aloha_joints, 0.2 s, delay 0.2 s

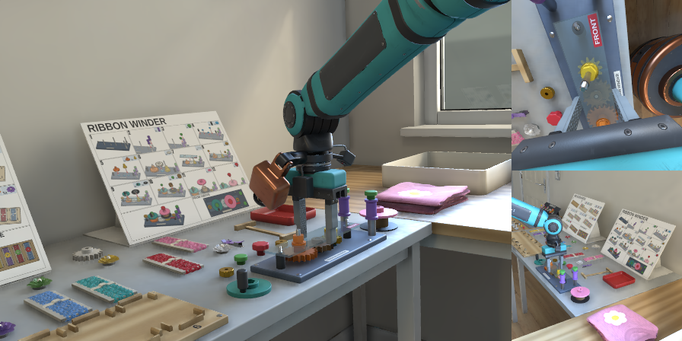R joints 21 -3 117 0 65 -116, 562 -189 45, 0 0 -100, -100 -9 0, 55. Camera -60 538 311, 72 -68 -15, -69 -72 -6
[0.362, -0.051, 2.048, 0.004, 1.142, -2.024, 0.50]

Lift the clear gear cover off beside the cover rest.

[0.362, -0.063, 2.019, 0.004, 1.184, -2.023, 0.41]
